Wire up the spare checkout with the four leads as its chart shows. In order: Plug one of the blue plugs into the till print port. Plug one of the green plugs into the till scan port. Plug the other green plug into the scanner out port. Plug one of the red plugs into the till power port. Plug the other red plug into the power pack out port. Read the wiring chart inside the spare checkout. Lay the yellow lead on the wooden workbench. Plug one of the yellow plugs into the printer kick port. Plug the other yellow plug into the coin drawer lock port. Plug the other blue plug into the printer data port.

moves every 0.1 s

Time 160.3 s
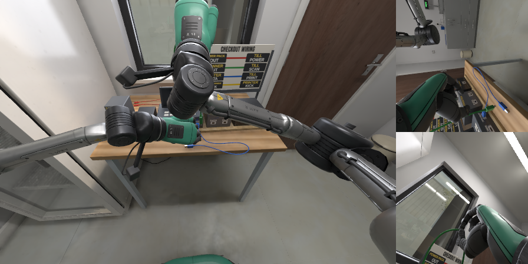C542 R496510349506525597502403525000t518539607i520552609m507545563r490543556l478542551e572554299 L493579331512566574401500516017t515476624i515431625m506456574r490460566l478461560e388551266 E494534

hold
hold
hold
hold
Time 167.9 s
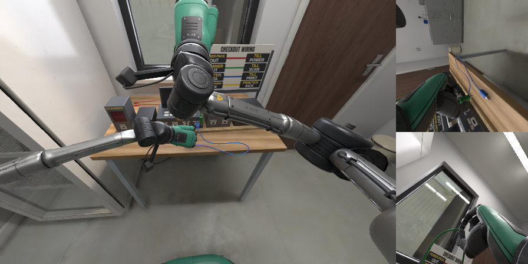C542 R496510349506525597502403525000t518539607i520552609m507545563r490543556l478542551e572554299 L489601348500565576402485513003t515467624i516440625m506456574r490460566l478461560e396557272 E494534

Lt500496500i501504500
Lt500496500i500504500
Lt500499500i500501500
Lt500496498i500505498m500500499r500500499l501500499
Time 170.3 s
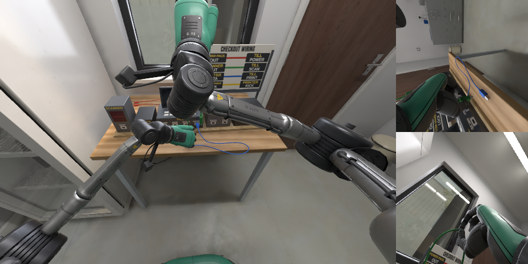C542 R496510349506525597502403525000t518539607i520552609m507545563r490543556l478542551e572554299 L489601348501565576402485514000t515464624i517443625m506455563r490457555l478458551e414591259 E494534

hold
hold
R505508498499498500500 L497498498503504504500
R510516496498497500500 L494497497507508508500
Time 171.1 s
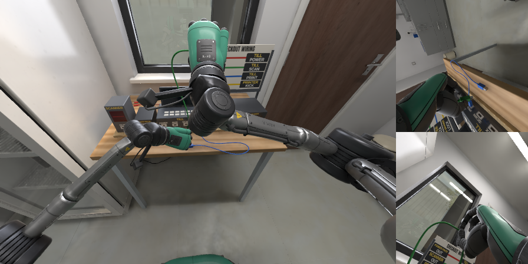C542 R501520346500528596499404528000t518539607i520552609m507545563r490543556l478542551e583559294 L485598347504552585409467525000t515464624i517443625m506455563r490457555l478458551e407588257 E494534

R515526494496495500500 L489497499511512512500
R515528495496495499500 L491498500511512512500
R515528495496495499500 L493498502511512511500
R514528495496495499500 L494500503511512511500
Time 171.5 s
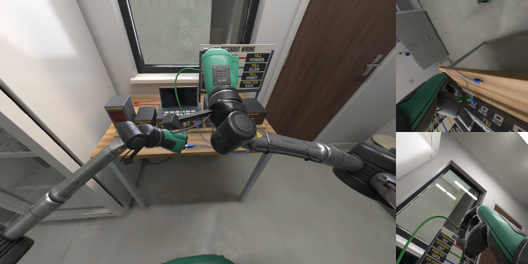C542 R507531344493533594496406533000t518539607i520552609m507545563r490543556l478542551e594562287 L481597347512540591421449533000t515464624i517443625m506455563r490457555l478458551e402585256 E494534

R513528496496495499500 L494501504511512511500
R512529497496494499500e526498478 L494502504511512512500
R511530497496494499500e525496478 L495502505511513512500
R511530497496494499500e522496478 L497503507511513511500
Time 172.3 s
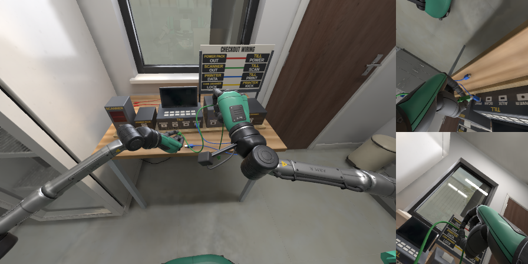C542 R514556342480543588488410541000t518539607i520551609m507545563r490543556l478542551e611561270 L480599353535518592454418533000t515464624i517443625m506455563r490457555l478458551e398580258 E494534

R506532500495494499500 L502508512512512511500
R506531500495494499500 L502507513512512511500
R504530501496494500500 L504508514511512511500
R503531502496494499500 L506510516511512512500
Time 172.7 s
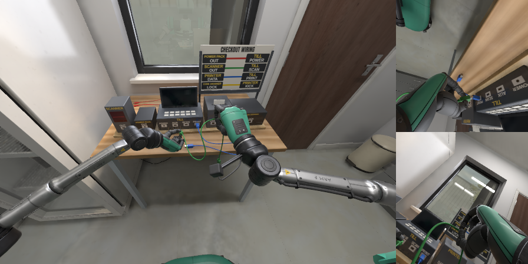C542 R516568342474548584484412545000t518539607i520551609m507545563r490543556l478542551e615560264 L481602358548510587473407525000t515464624i517443625m506455563r490457555l478458551e399578260 E494534

R501531502496494499500 L508512517511512511500
R501531503496494499500 L508512518511512511500
R500528503496495500500e501501498 L508512518511512512500
R500525503496496499500e500501500 L507511520511511511500
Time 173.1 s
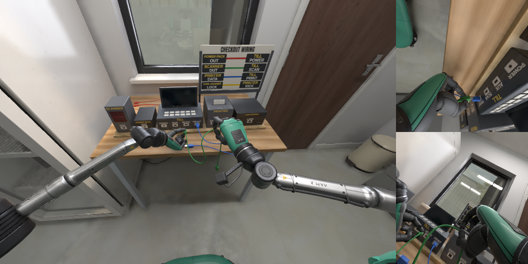C542 R517581343468553579479415548000t518539607i520551609m507545563r490543556l478542551e616561262 L485607365561505579491401513000t515463624i517443625m506455563r490457555l478458551e403578265 E494534

R499522502497496499500e500501500 L505514523508508508500
R500520502497496499500 L502516525504505505500
R500512501 L499511518
L499505507
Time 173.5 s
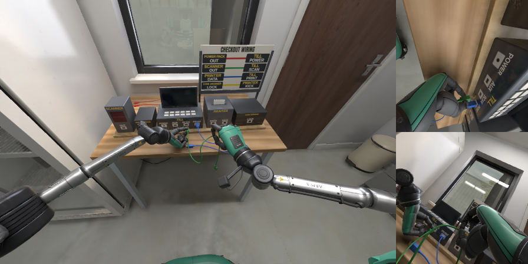C542 R516589343465556575476417551000t518539607i520551608m507545563r490543556l478542551e615562262 L486612374567504574500400506000t515463624i517443625m506455563r490457555l478458551e409577270 E494534

hold
hold
hold
hold
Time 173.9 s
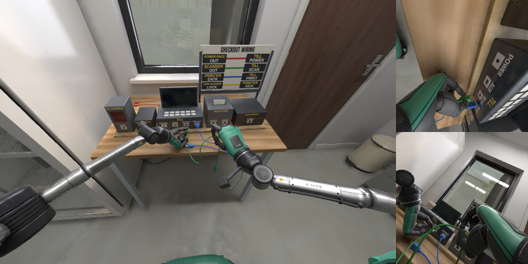C542 R516589343465556575476417551000t518539607i520551608m507545563r490543556l478542551e615562262 L486612374567504574500400506000t515463624i517443625m506455563r490457555l478458551e409577271 E494534

hold
hold
hold
hold
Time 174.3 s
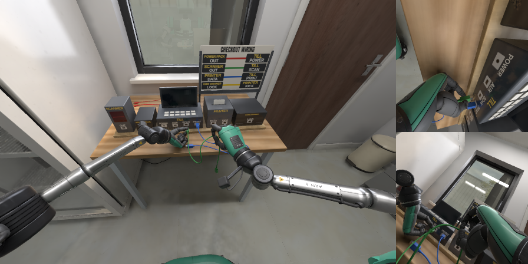C542 R516589343465556575476417551000t518539607i520551608m507545563r490543556l478542551e615562262 L486612374567505574500400506000t515463624i517443625m506455563r490457555l478458551e409577271 E494534

L500500500
hold
hold
hold
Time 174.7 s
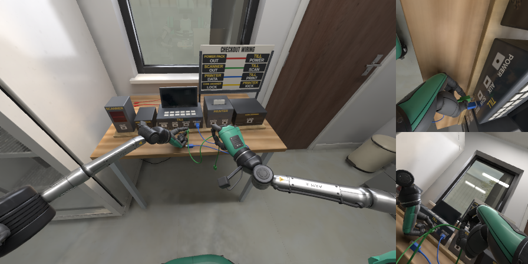C542 R516589343465556575476417551000t518539607i520551608m507545563r490543556l478542551e615562262 L486612374567505574500400506000t515463624i517443625m506455563r490457555l478458551e409577270 E494534

hold
hold
hold
hold
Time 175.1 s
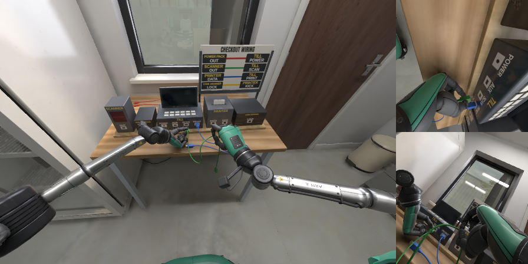C542 R516589343465556575476417551000t518539607i520551608m507545563r490543556l478542551e615562262 L486612374567505574500400506000t515463624i517443625m506455563r490457555l478458551e409577270 E494534

hold
hold
hold
hold
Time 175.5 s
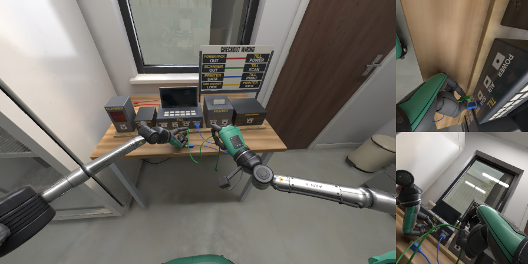C542 R516589343465556575476417551000t518539607i520551608m507545563r490543556l478542551e615562262 L486612374567505574500400506000t515463624i517443625m506455563r490457555l478458551e409577270 E494534

hold
hold
hold
hold
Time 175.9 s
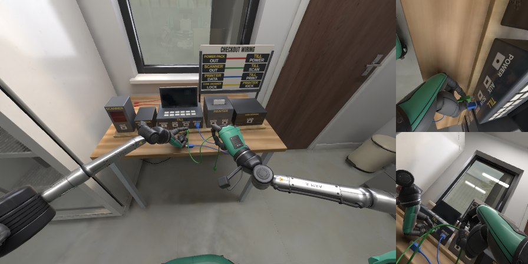C542 R516589343465556575476417551000t518539607i520551608m507545563r490543556l478542551e615562262 L486612374567505574500400506000t515463624i517443625m506455563r490457555l478458551e409577270 E494534

hold
hold
hold
hold
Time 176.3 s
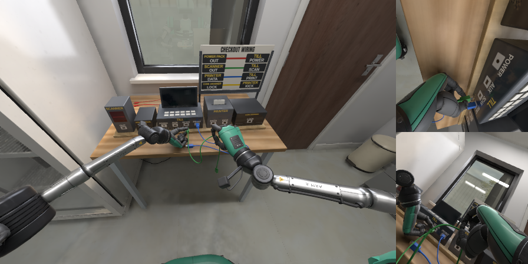C542 R516589343465556575476417551000t518539607i520551608m507545563r490543556l478542551e615562262 L486612374567505574500400506000t515463624i517443625m506455563r490457555l478458551e409577270 E494534

hold
hold
hold
hold
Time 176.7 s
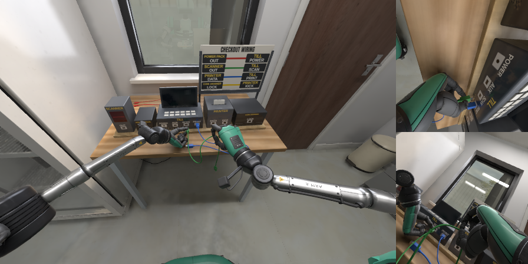C542 R516589343465556575476417551000t518539607i520551608m507545563r490543556l478542551e615562262 L486612374567505574500400506000t515463624i517443625m506455563r490457555l478458551e409577270 E494534

hold
hold
hold
hold
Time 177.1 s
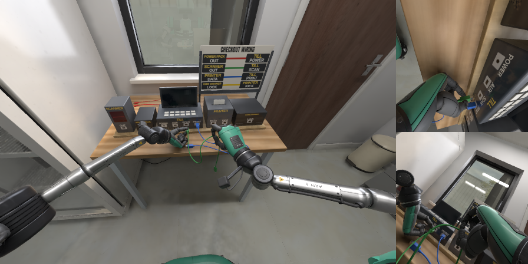C542 R516589343465556575476417551000t518539607i520551608m507545563r490543556l478542551e615562262 L486612374567505574500400506000t515463624i517443625m506455563r490457555l478458551e409577270 E494534

hold
hold
hold
hold
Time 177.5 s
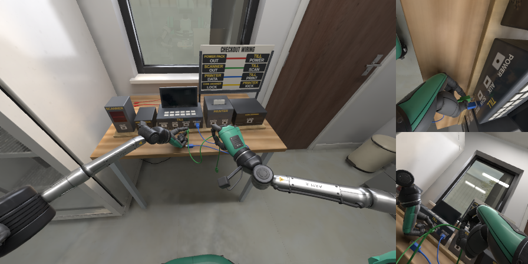C542 R516589343465556575476417551000t518539607i520551608m507545563r490543556l478542551e615562262 L486612374567505574500400506000t515463624i517443625m506455563r490457555l478458551e409577270 E494534

hold
hold
hold
hold
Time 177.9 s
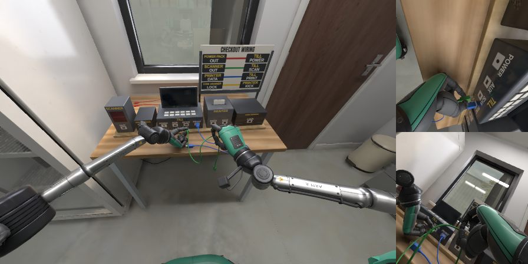C542 R516589343465556575476417551000t518539607i520551608m507545563r490543556l478542551e615562262 L486612374567505574500400506000t515463624i517443625m506455563r490457555l478458551e409577270 E494534

hold
hold
R500504501499500500500 L499500502500501500500
R499509503497500499500 L498500505501502501500
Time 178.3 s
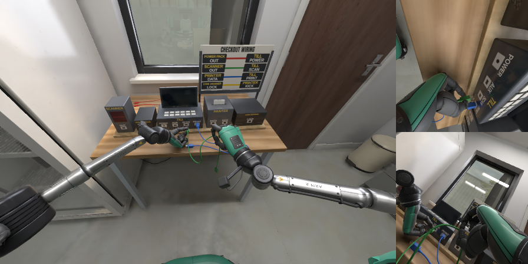C542 R516589343465556575476417551000t518539607i520551608m507545563r490543556l478542551e615562262 L486612374567505574500400506000t515463624i517443625m506455563r490457555l478458551e409577271 E494534

R499512504496500498500 L497500507501503501500
R499512504495500497500 L497500506500503501500
R500512504495500497500 L497500506500503501500
R500511504496500498500 L498500505500503501500
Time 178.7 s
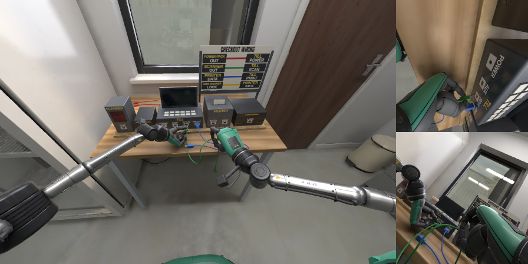C542 R516595345467562571473422556000t518539607i520551608m507545563r490543556l478542551e614563263 L485613377570505571502400505000t515463624i517443625m506455563r490457555l478458551e410576272 E494534

R500507502
L499499501
hold
hold
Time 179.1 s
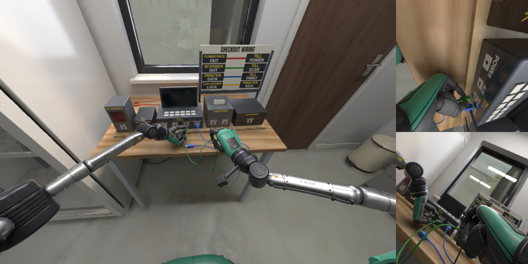C542 R516597345467564570473423557000t518539607i520551608m507545563r490543556l478542551e614564263 L485613378571505570502400505000t515463624i517443625m506455563r490457555l478458551e410576273 E494534

L500500500
hold
hold
hold
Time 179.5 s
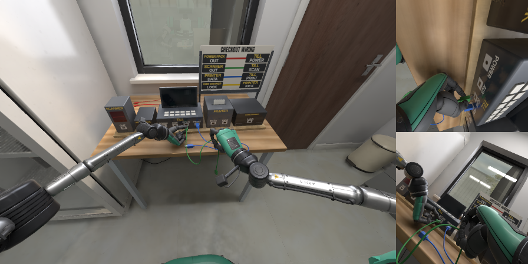C542 R516597345467564570473423557000t518539607i520551608m507545563r490543556l478542551e614563263 L485613378571505570502400505000t515463624i517443625m506455563r490457555l478458551e410576273 E494534

hold
hold
hold
hold
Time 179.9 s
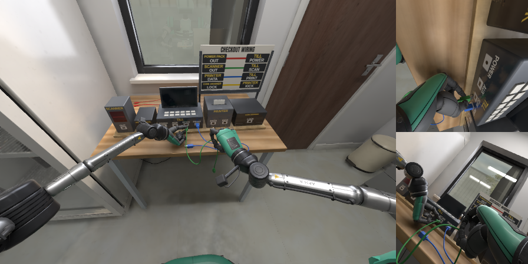C542 R516597345467564570473423557000t518539607i520551608m507545563r490543556l478542551e614563263 L485613378571505570502400505000t515463624i517443625m506455563r490457555l478458551e410576273 E494534

hold
hold
hold
hold
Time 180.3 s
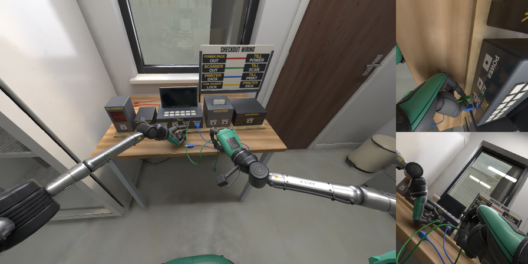C542 R516597345467564570473423557000t518539607i520551608m507545563r490543556l478542551e614563263 L485613378571505570502400505000t515463624i517443625m506455563r490457555l478458551e410576273 E494534

hold
hold
hold
hold
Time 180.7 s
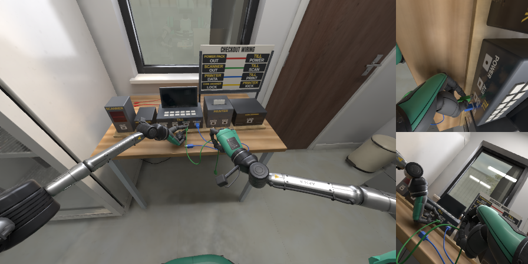C542 R516597345467564570473423557000t518539607i520551608m507545563r490543556l478542551e614563263 L485613378571505570502400505000t515463624i517443625m506455563r490457555l478458551e410576273 E494534

hold
hold
hold
hold
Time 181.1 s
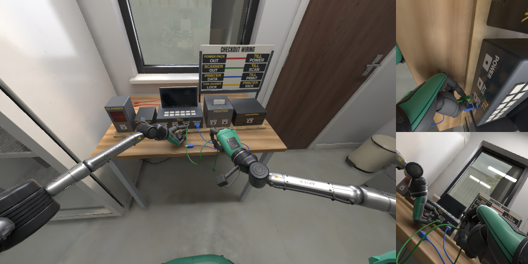C542 R516597345467564570473423557000t518539607i520551608m507545563r490543556l478542551e614563263 L485613378571505570502400505000t515463624i517443625m506455563r490457555l478458551e410576273 E494534

hold
hold
hold
hold
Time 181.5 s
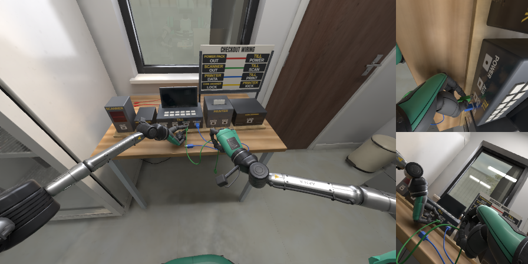C542 R516597345467564570473423557000t518539607i520551608m507545563r490543556l478542551e614563263 L485613378571505570502400505000t515463624i517443625m506455563r490457555l478458551e410576273 E494534

hold
hold
hold
hold
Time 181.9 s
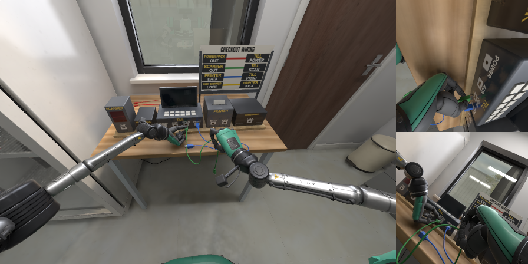C542 R516597345467564570473423557000t518539607i520551608m507545563r490543556l478542551e614563263 L485613378571505570502400505000t515463624i517443625m506455563r490457555l478458551e410576273 E494534

hold
hold
hold
hold
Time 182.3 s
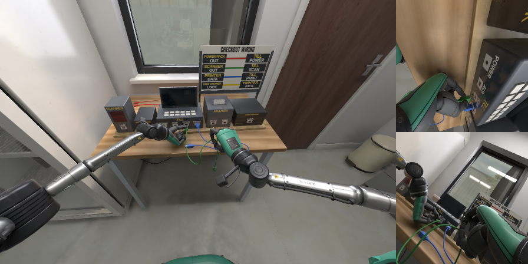C542 R516597345467564570473423557000t518539607i520551608m507545563r490543556l478542551e614563263 L485613378571505570502400505000t515463624i517443625m506455563r490457555l478458551e410576273 E494534

hold
hold
hold
hold
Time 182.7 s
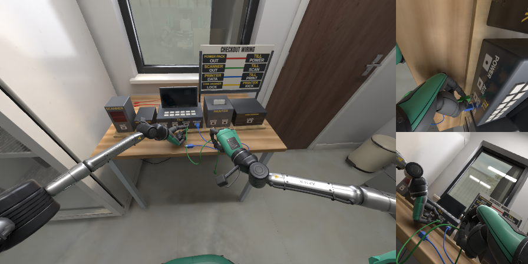C542 R516597345467564570473423557000t518539607i520551608m507545563r490543556l478542551e614563263 L485613378571505570502400505000t515463624i517443625m506455563r490457555l478458551e410576273 E494534

hold
hold
hold
hold
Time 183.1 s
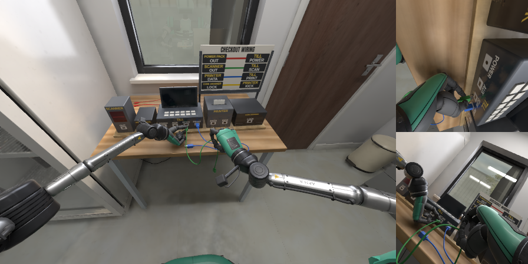C542 R516597345467564570473423557000t518539607i520551608m507545563r490543556l478542551e614563263 L485613378571505570502400505000t515463624i517443625m506455563r490457555l478458551e410576273 E494534

hold
hold
hold
hold
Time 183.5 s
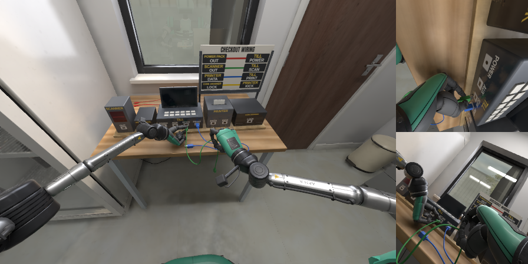C542 R516597345467564570473423557000t518539607i520551608m507545563r490543556l478542551e614563263 L485613378571505570502400505000t515463624i517443625m506455563r490457555l478458551e410576273 E494534

hold
hold
hold
hold
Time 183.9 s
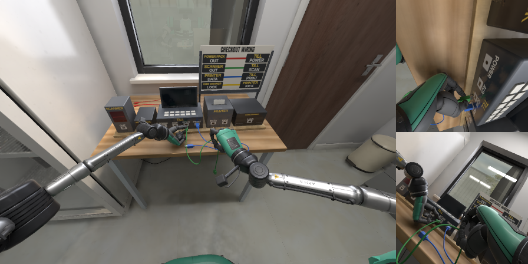C542 R516597345467564570473423557000t518539607i520551608m507545563r490543556l478542551e614563263 L485613378571505570502400505000t515463624i517443625m506455563r490457555l478458551e410576273 E494534

hold
hold
hold
hold
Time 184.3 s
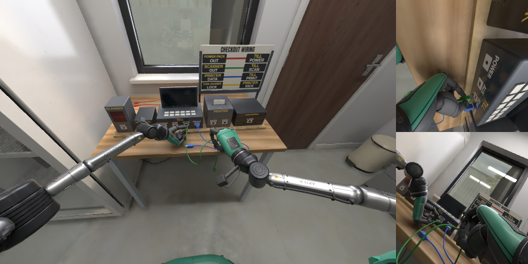C542 R516597345467564570473423557000t518539607i520551608m507545563r490543556l478542551e614563263 L485613378571505570502400505000t515463624i517443625m506455563r490457555l478458551e410576273 E494534

L499500503500501500500
L499500505500502500500
hold
L500499502
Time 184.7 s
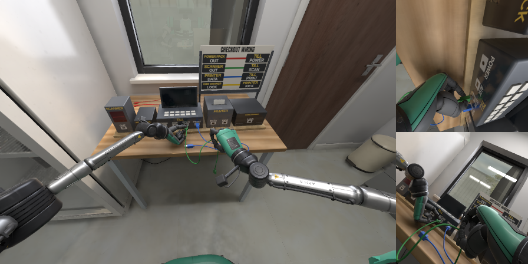C542 R516597345467564570473423557000t518539607i520551608m507545563r490543556l478542551e614563263 L484613379572505569502400505000t515463624i517443625m506455563r490457555l478458551e411575274 E494534

L500499501
L500499502
L500500503
L500500504
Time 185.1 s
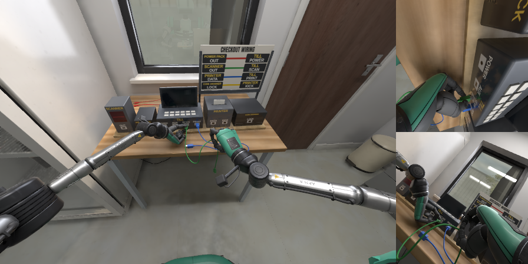C542 R516597345467564570473423557000t518539607i520551608m507545563r490543556l478542551e614563263 L485613380573505569502400505000t515463624i517443625m506455563r490457555l478458551e412575274 E494534

hold
hold
hold
hold
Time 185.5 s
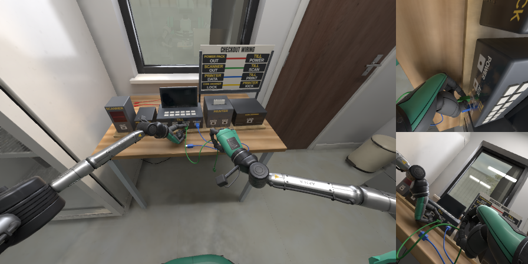C542 R516597346467564570473423557000t518539607i520551608m507545563r490543556l478542551e614563263 L485613380573505569502400505000t514463624i517443625m506455563r490457555l478458551e412575275 E494534

hold
hold
hold
hold
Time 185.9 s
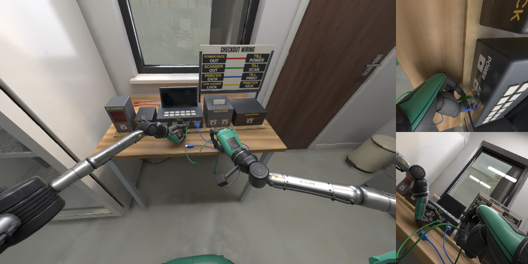C542 R516597346467564570473423557000t518539607i520551608m507545563r490543556l478542551e614563263 L485613380573505569502400505000t514463624i517443625m506455563r490457555l478458551e412575275 E494534

hold
hold
hold
hold
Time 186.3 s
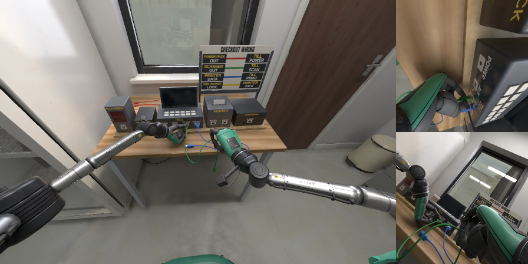C542 R516597346467564570473423557000t518539607i520551608m507545563r490543556l478542551e614563263 L485613380573505569502400505000t514463624i517443625m506455563r490457555l478458551e412575275 E494534

hold
hold
hold
hold
